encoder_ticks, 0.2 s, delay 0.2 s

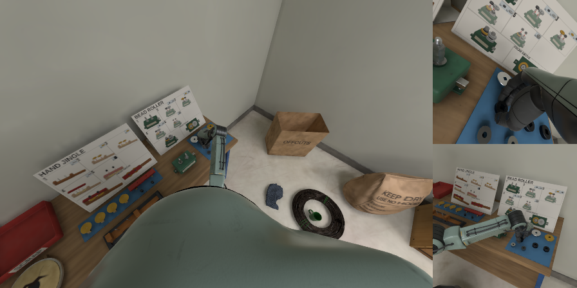R joints 15 19 84 25 -75 -45, 666 -55 19, 0 0 -100, 87 49 0, 26, tips 20 30 149, 31 75 150, 8 75 149, -14 49 73. Torso joints 679. Camera 99 -15 842, 55 -12 -82, -21 -98 0
2218,2259,2999,2336,1191,1541,26,20,30,149,31,75,150,8,75,149,-14,49,73,679

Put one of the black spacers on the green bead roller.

2212,2254,3054,2331,1148,1563,11,21,49,144,30,66,147,8,67,146,-14,50,70,679
